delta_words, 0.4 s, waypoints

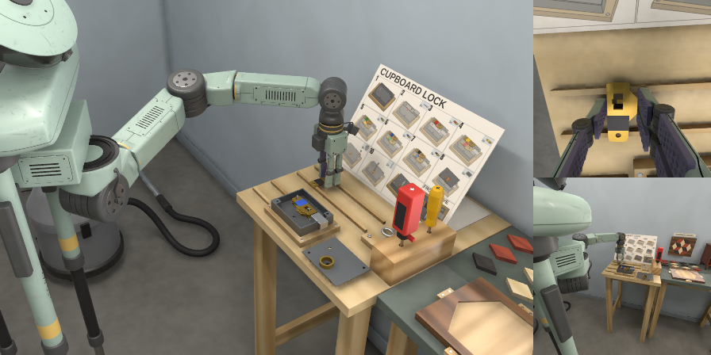R 169 904 1281, 1 100 0, 48 0 -88, 35. Base. Camera 932, 0 58 82, 100 0 0

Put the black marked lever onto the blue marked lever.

R left 2 up 28 near 4 cw 2 close 10
